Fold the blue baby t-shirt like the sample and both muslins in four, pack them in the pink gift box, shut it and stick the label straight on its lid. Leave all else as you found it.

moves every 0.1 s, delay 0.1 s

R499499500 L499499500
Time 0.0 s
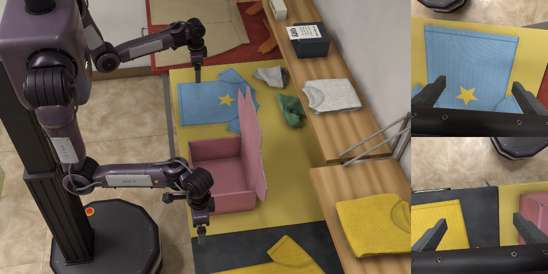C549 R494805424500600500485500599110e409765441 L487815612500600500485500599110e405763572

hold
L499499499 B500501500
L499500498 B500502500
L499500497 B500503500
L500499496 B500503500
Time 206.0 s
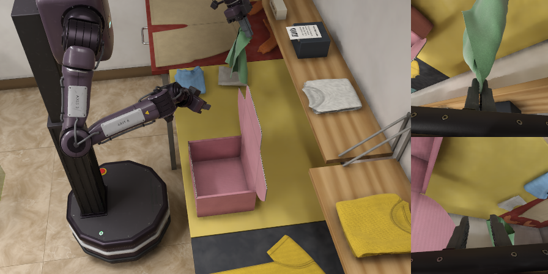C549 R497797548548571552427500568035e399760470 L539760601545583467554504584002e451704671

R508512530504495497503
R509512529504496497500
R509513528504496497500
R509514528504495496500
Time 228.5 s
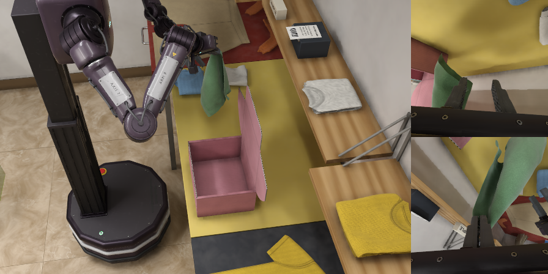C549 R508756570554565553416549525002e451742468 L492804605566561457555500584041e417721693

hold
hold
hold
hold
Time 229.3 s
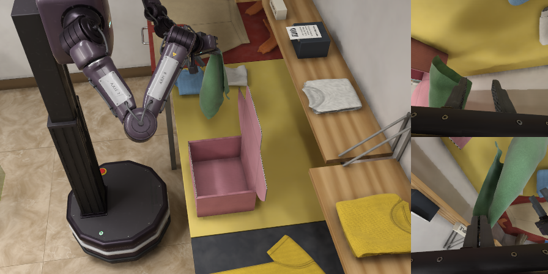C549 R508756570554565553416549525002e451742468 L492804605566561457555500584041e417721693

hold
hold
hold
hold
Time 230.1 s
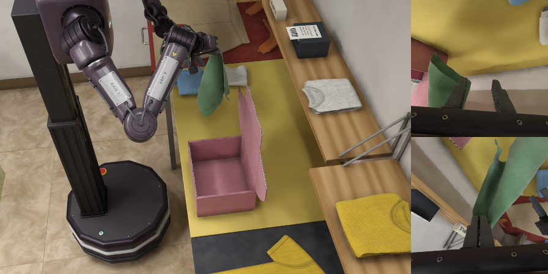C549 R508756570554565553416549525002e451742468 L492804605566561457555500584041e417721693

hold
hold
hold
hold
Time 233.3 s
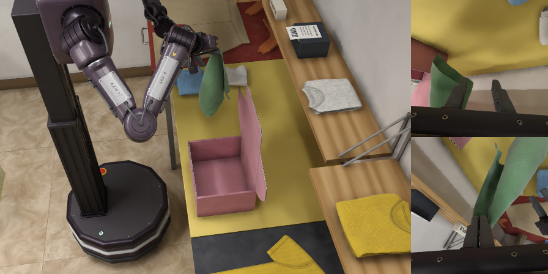C549 R508756570554565553416549525002e451742468 L492804605566561457555500584041e417721693

hold
hold
hold
hold
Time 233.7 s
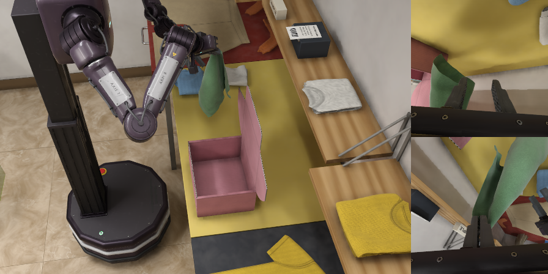C549 R508756570554565553416549525002e451742468 L492804605566561457555500584041e417721693

hold
R499499499497499503500e513491504 L499500500500501500500
R499499498494498505500e523482507 L499501501500503500500
R499499498492498506500e526478509 L500502502500504499500
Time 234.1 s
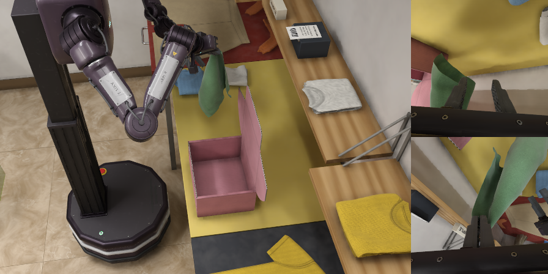C549 R508756570553567553415548524002e453740469 L492804604566561456555500583041e417721693

R499499498492498507500e524478509 L500502502500504499500
R499499497493497507500e520477507 L499501501499504499500
R498499497493497507500e519477507 L499501501499504500500
R498499497493498506500e518474507 L499501500500504500500
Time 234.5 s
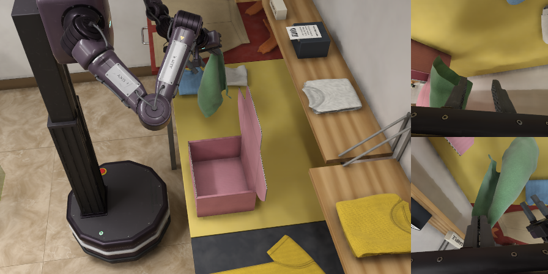C549 R509756570544577546410541516002e462731472 L492806605564560452560500580041e417720694

R499498498493498506500e517469506 L499501500500504499500
R500498498493497506500e515467506 L499502501500504499500
R499499497493497507500e513467506 L499502501499504500500
R499499497493498507500e512468508 L500501501499504500500
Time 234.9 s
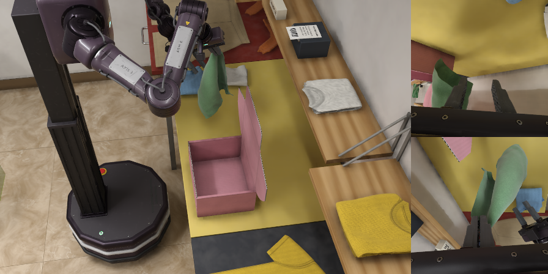C549 R509755569535585539406534508002e470718474 L492806606561560448565500576041e416720694

R499498497493498506500e511469511 L500501501500504499500
R499498498493497506500e509472510 L499501501500504499500
R499499497493497506500e509472512 L499501500499504499500
R499499497493498506500e507473513 L500501500499504499500
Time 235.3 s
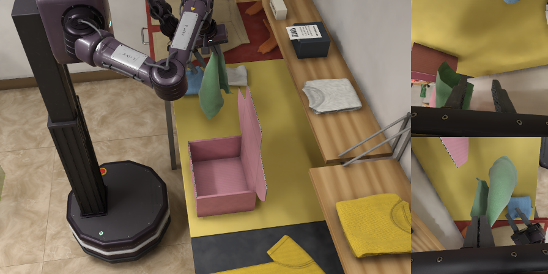C549 R509755568525592530403525502002e474704478 L492807607558559444570500572041e417719694

R499498497493498507500e507476515 L500501501500504500500
R499498498493497507500e506475516 L499501501500504500500
R499499498493498506500e505477516 L499502501500504499500
R499499498496499503500
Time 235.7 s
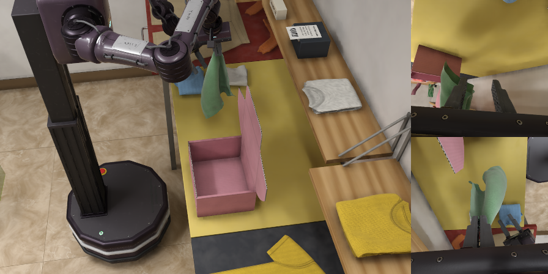C549 R509755567514597521401515496002e477693484 L493808607555558440574500567041e417719694

hold
hold
hold
hold
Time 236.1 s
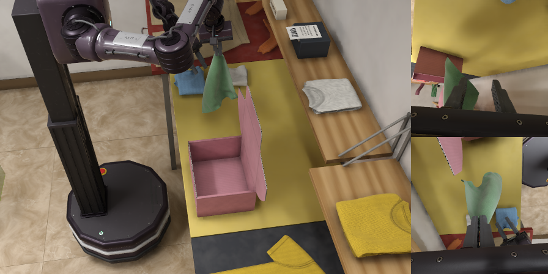C549 R509755567511598517401512495002e477690486 L493809607554558439575500566041e417719694

L499499499
R499499498 L499499498
hold
hold
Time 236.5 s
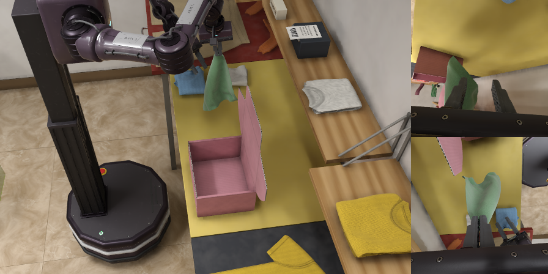C549 R509755567511598518401512495002e477690486 L493808607554558439575500566041e417719694

hold
hold
hold
hold
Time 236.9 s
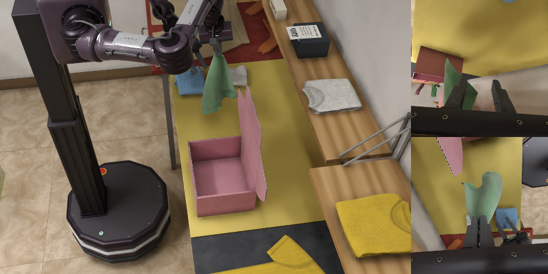C549 R509755566511598518401512495002e477690485 L493808607554558439575500566041e417719694

hold
hold
hold
hold
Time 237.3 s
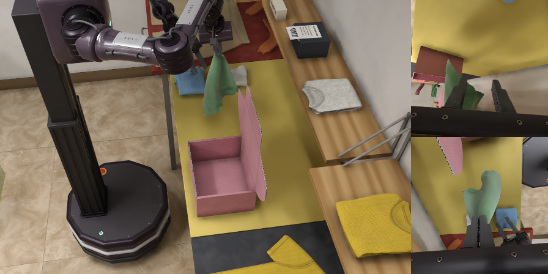C549 R509755566511598518401512495002e477690485 L493808607554558439575500566041e417719694

hold
hold
hold
hold
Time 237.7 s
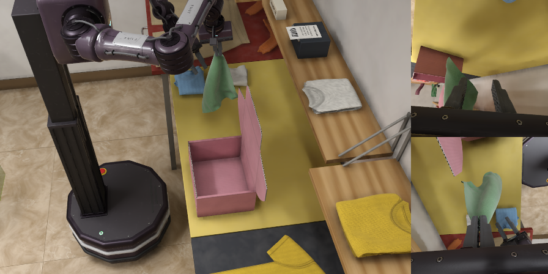C549 R509755566511598518401512495002e477690485 L493808607554558439575500566041e417719694

hold
hold
hold
hold
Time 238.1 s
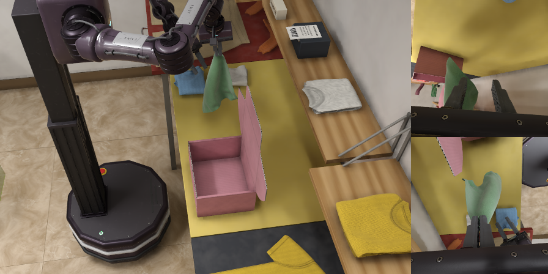C549 R509755566511598518401512495002e477690485 L493808607554558439575500566041e417719694

hold
hold
hold
hold
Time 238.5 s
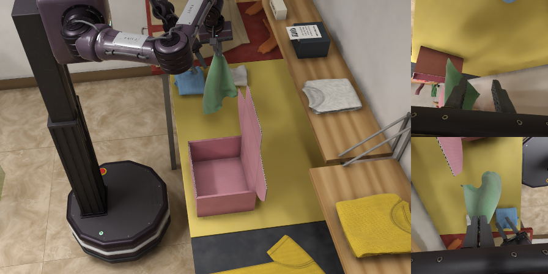C549 R509755566511598518401512495002e477690485 L493808607554558439575500566041e417719694

hold
hold
hold
hold
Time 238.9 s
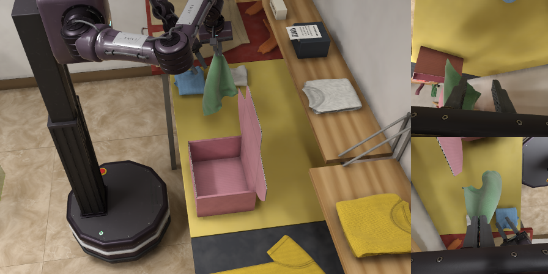C549 R509755566511598518401512495002e477690485 L493808607554558439575500566041e417719694

hold
hold
hold
hold
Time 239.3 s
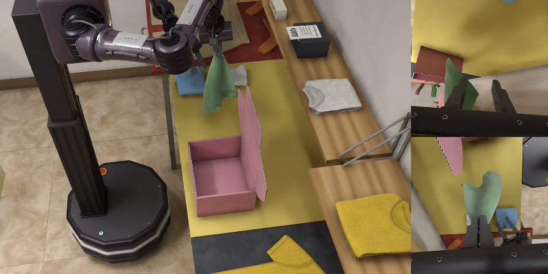C549 R509755566511598518401512495002e477690485 L493808607554558439575500566041e417719694

hold
hold
hold
R499500501499493499500e500492503 L499499500500501500500
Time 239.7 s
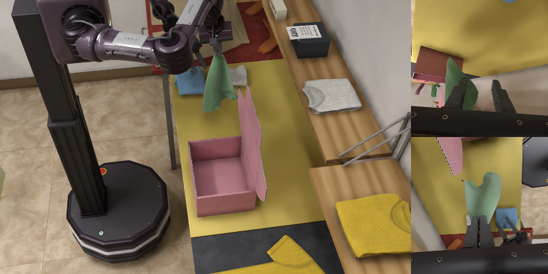C549 R509755566511598518401512495002e477690485 L493808607554558439575500566041e417719694

R500500503498486498500e500485506 L499499500499502500500
R501499504498483497500e500484508 L499499501
R501499504498483497500e499484507 L498499500499501499500
R501499502498483497500e499485508 L498498500
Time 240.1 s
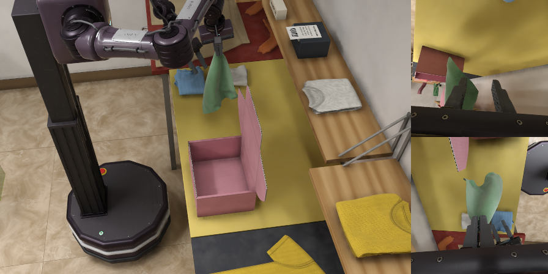C549 R510755568511598517404514478002e477685487 L493808607553557437576500565041e417719694

R500499502498483497500e498484507 L499498500499501499500
R500499503498483497500e498483508 L499498500
R501499503498483497500e498485508 L498499500500502500500
R501499503498484497500 L498498500500502500500
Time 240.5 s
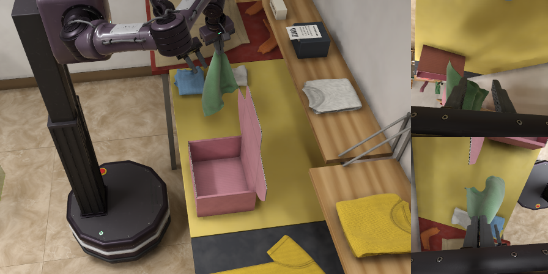C549 R510755569511598516413517453002e476677490 L492808608553555436577500563041e417719694

R501500503498484497500 L499498501499501499500
R501499502498483497500 L499498500499501499500
R500499502498483497500 L499498500
R500499503498483496500 L499498500500502499500
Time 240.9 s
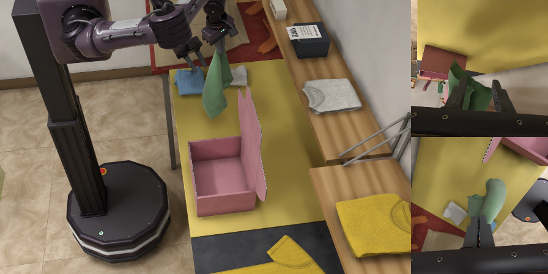C549 R511755571511598516429519432002e475674492 L492807608552554434579500562041e416718694

R501499503498484496500e500494508 L498498500499502499500
R501499503498484497500
R501499502498483497500 L498499500499501500500
R501500503498483497500 L499498500
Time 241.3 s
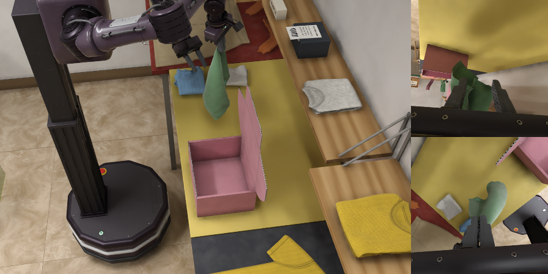C549 R512755573512598515449519416002e475672495 L492807608551553432580500560041e416718694

R501500503498484497500 L499498500499501499500
R500499502498484497500 L499498500499502499500
R500499502498483497500 L498499500
R501499502498483497500 L498498500500501499500
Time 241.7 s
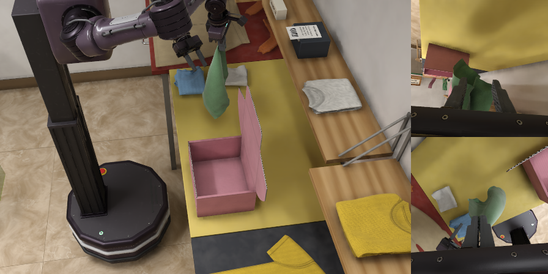C549 R513755575512598515473518405002e475671497 L492807609550552430581501558041e416718695

R501499503498483497500 L498498500499501499500
R501499503498484497500 L499498500499502500500
R500500502498484497500
R501500502498483497500 L499498499500501499500
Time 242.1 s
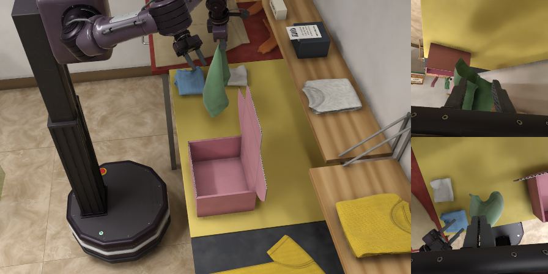C549 R514755576512598515499515401002e475669499 L491806610548551429582501557041e415718695

R501499502498483497500 L498498499499501499500
R500499502498484497500 L498498500499502499500
R500499503498484497500
R501499503498483497500 L499498500499501499500
